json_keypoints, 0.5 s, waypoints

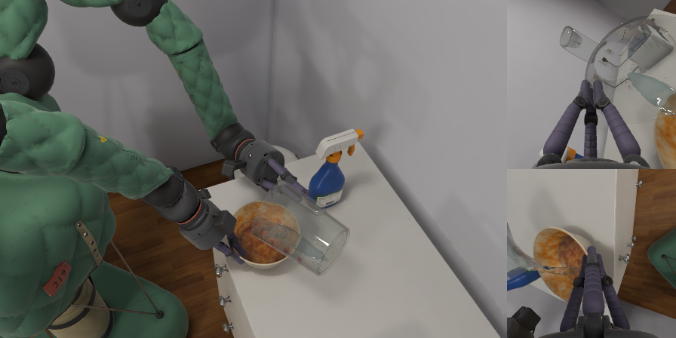R 474 151 53, 54 10 -83, -27 -92 -29, 7. L 560 249 202, 85 -47 22, -29 -78 -55, 7. Camera 669 -228 880, -24 57 -78, 92 40 1
{"right": {"points": [408.6, 138.7, 153.3, 477.6, 163.6, 57.4, 470.3, 138.4, 49.4]}, "left": {"points": [457.8, 305.6, 175.5, 556.3, 238.3, 194.0, 564.3, 259.6, 209.2]}}

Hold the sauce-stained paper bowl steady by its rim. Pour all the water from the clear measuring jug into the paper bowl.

{"right": {"points": [408.7, 138.6, 151.4, 476.4, 160.4, 54.3, 471.0, 142.0, 48.4]}, "left": {"points": [457.8, 305.5, 173.7, 557.3, 241.4, 195.9, 563.0, 257.2, 206.8]}}
